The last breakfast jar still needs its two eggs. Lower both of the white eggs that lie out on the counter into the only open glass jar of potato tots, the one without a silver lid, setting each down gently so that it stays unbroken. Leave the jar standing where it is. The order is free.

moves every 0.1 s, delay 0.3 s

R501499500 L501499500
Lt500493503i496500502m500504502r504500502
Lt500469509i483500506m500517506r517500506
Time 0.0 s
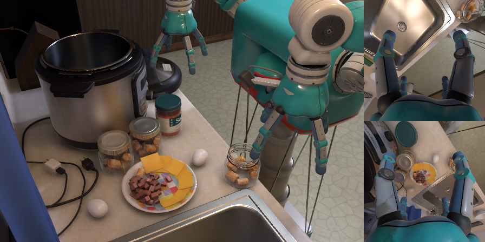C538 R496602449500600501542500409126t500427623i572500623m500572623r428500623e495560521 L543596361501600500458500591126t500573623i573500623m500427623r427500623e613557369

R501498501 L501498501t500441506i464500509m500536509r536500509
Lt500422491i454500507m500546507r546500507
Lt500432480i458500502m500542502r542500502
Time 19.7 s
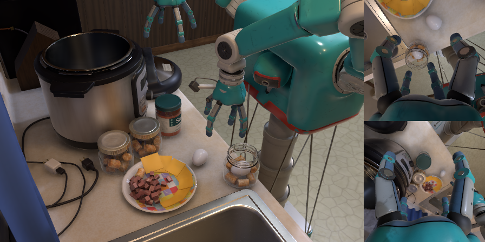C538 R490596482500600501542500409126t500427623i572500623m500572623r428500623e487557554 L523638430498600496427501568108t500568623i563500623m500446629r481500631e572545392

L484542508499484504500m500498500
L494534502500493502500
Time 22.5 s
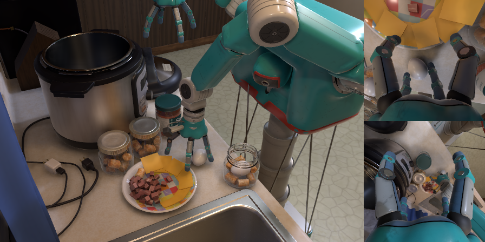C538 R489596482500600501542500409126t500427623i572500623m500572623r428500623e487557554 L502674436493599488401495515116t500567623i563500623m500438629r481500631e542562418

Lm500502501
Lm500502501
Lm500502500
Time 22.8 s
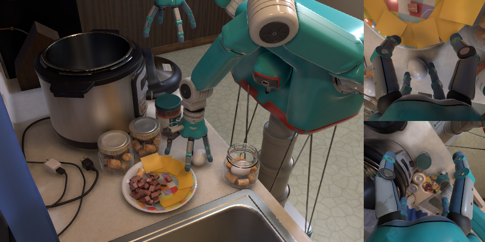C538 R489596482500600501542500409126t500427623i572500623m500572623r428500623e487557554 L502674436493599488401495515114t500567623i563500623m500440629r481500631e542562418

hold
Lt500498500m500509502
Lm500509502
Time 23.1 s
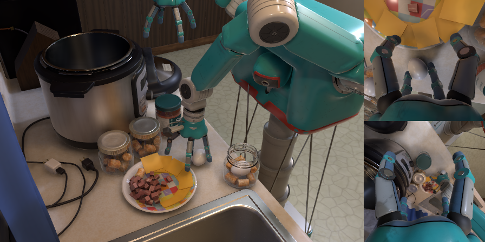C538 R489596482500600501542500409126t500427623i572500623m500572623r428500623e487557554 L502674436493599488401495515112t500568623i563500623m500443630r481500631e542562418

Lm500509501
Lm500509501
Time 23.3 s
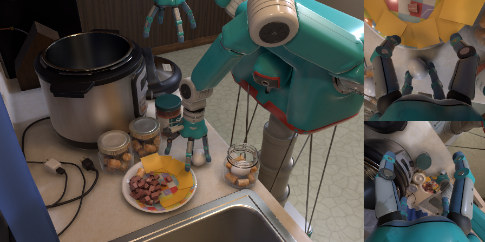C538 R489596482500600501542500409126t500427623i572500623m500572623r428500623e487557554 L502674436493599488401495515110t500568623i563500623m500445630r481500631e542562418

Lm500509501
Lm500509501
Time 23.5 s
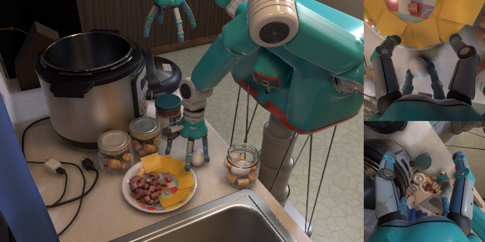C538 R489596482500600501542500409126t500427623i572500623m500572623r428500623e487557554 L502674436493599488401495515104t500567623i563500623m500449631r481500631e542562418

Lm500509501
hold
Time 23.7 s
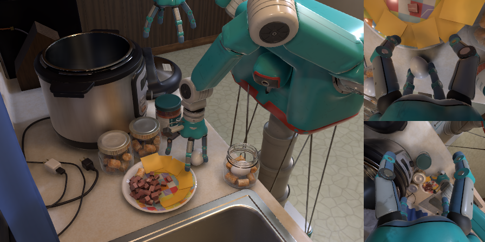C538 R489596482500600501542500409126t500427623i572500623m500572623r428500623e487557554 L502674436493599488401495515098t500566623i563500623m500454632r480500631e542562418

L501496501
L501490501
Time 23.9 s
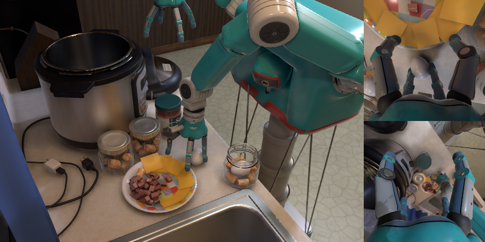C538 R489596482500600501542500409126t500427623i572500623m500572623r428500623e487557554 L502674436493599488401495515097t500565623i563500623m500455632r479500631e542562418

L501480500
L501467500
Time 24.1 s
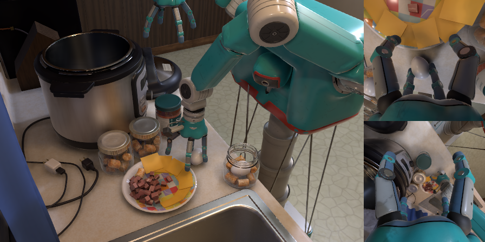C538 R489596482500600501542500409126t500427623i572500623m500572623r428500623e487557554 L502674436493599488401495515097t500565623i563500623m500455632r478500631e542562418

L502455500
L503449499501500499500
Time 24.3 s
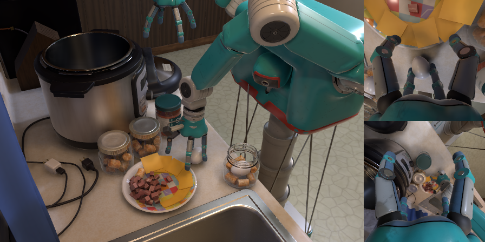C538 R489596482500600501542500409126t500427623i572500623m500572623r428500623e487557554 L502672437493599488401495515096t500565623i563500623m500456632r476500632e543561418

L509448495502500498500
L518450489504500498500e534476476
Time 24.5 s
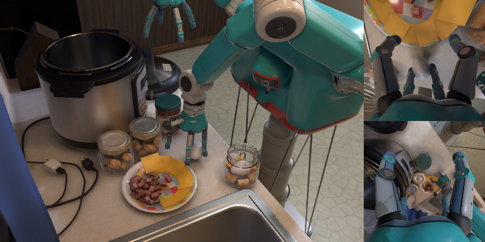C538 R489596482500600501542500409126t500427623i572500623m500572623r428500623e487557554 L502666436493599488401495515096t500565623i563500623m500456632r475500632e546557416

L531458482505500497500
L544471475506500497500
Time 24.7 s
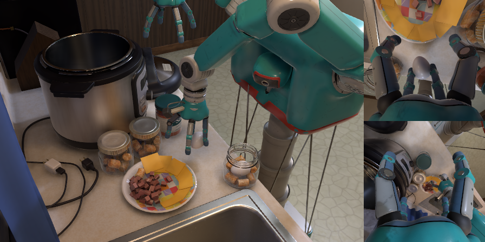C538 R489596482500600501542500409126t500427623i572500623m500572623r428500623e487557554 L503655436494599488401495515096t500566623i563500623m500456632r474500632e551552413

L548484473506500497500
L545492475504500497500
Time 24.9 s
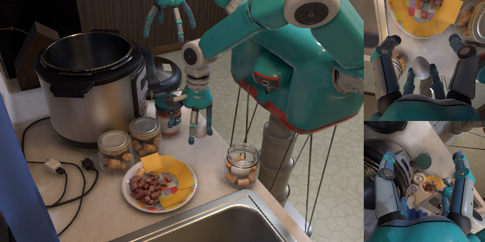C538 R489596482501600501542500409126t500427623i572500623m500572623r428500623e487557554 L506645434495599491401496514096t500566623i563500623m500456632r474500632e558547408

L536496481502500498500e533505468
L524497488501500499500e522509475
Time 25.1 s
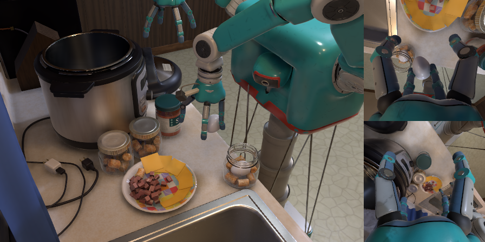C538 R489596482501600500542500409126t500427623i572500623m500572623r428500623e487557554 L515638429497600495401498514096t500566623i563500623m500456632r474500632e568543400

L513498493e512507484
L506498497
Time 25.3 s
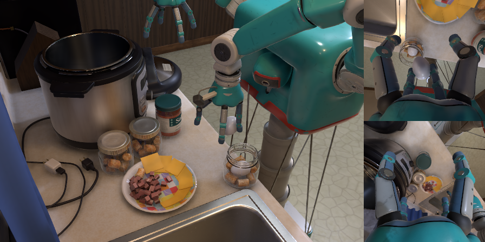C538 R490596482500600501542500409126t500427623i572500623m500572623r428500623e487557554 L523637425498600499401499514096t500566623i563500623m500456632r474500632e577542392

hold
hold
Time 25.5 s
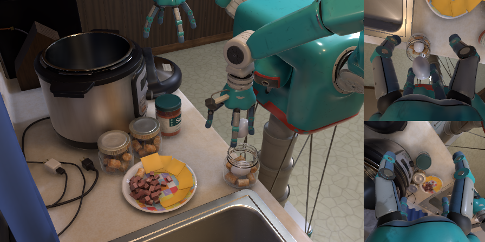C538 R490596482500600501542500409126t500427623i572500623m500572623r428500623e487557554 L530636421499600500401499514096t500566623i563500623m500456632r474500632e583544386

hold
L500503500m500505500
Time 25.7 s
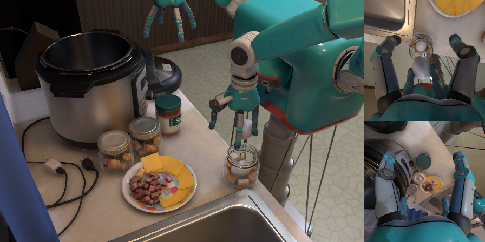C538 R490596482500600501542500409126t500427623i572500623m500572623r428500623e487557554 L532636420500600500401500514096t500566623i563500623m500456632r474500632e584545385

L499509499
L499518498
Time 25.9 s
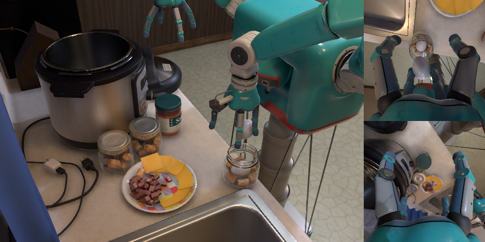C538 R489596482500600501542500409126t500427623i572500623m500572623r428500623e487557554 L532636420500600500401500514096t500566623i563500623m500456632r474500632e584545385

L499525497m500502500e485516491
L499527497e484518490
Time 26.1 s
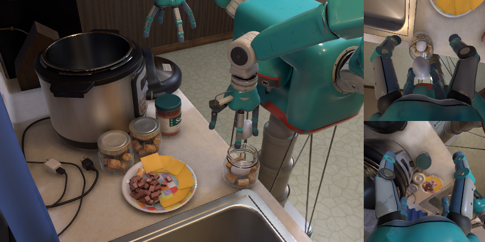C538 R490596482500600501542500409126t500427623i572500623m500572623r428500623e487557554 L532636420500600500401500514096t500566623i563500623m500456632r474500632e584545385

L499525498m500501500r504500499e485513496
L500522500e486508501
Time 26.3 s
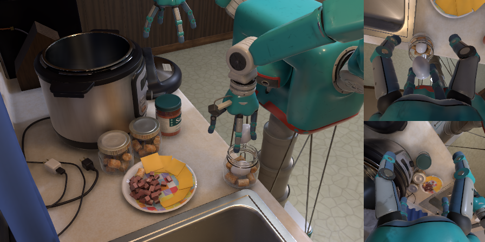C538 R490596482500600501542500409126t500427623i572500623m500572623r428500623e487557554 L531639419500600500401500514094t500566623i563500623m500458632r475500632e581546384

L501518501
L501514500
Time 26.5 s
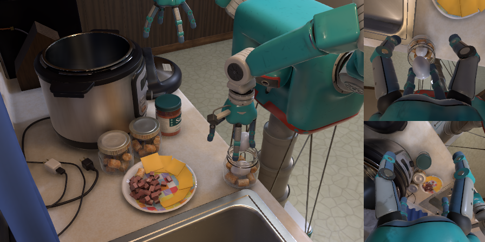C538 R489596482500600501542500409126t500427623i572500623m500572623r428500623e487557554 L531646419500600500401500514095t500566623i563500623m500457632r475500632e578550382

L501512500e492509496
L501509500e494511494
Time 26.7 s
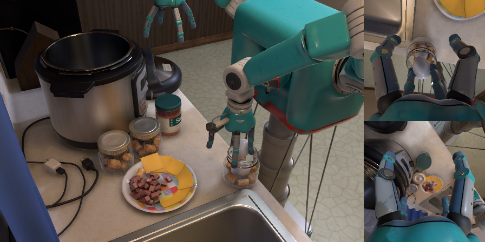C538 R489596482500600501542500409126t500427623i572500623m500572623r428500623e487557553 L531652418500600500401500514096t500566623i563500623m500457632r474500632e575552382

L501507500e496509495
Le498505497
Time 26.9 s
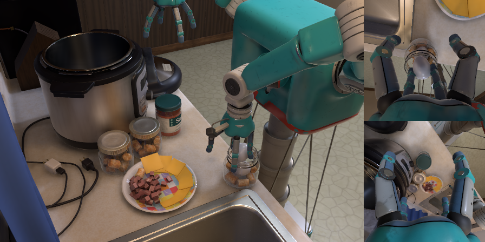C538 R489596482500600501542500409126t500427623i572500623m500572623r428500623e487557553 L531655418500600500401500514096t500566623i563500623m500457632r473500632e573554382

hold
hold
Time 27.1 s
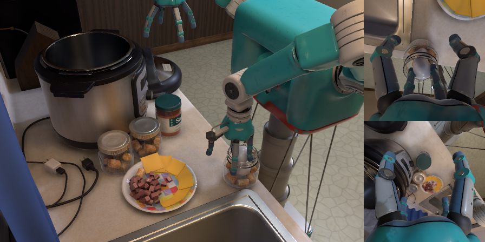C538 R490596482500600501542500409126t500427623i572500623m500572623r428500623e487557553 L531657418500600500401500514096t500566623i563500623m500457632r473500632e571556381

L501499500
hold
